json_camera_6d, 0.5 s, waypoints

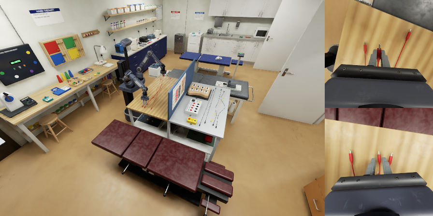R -256 -53 1961, -6 94 35, -98 -12 16, 20. L 25 -620 2561, 8 50 86, 98 11 -16, 11. Base. Camera 1270, -2 -76 -64
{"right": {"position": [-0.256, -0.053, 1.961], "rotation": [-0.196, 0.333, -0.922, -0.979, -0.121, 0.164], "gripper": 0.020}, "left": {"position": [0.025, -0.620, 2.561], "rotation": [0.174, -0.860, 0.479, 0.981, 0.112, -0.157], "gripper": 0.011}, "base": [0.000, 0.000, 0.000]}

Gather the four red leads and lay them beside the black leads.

{"right": {"position": [-0.256, -0.024, 1.985], "rotation": [-0.206, 0.332, -0.921, -0.977, -0.128, 0.173], "gripper": 0.020}, "left": {"position": [0.026, -0.620, 2.561], "rotation": [0.174, -0.860, 0.479, 0.981, 0.112, -0.157], "gripper": 0.000}, "base": [0.000, 0.000, 0.000]}
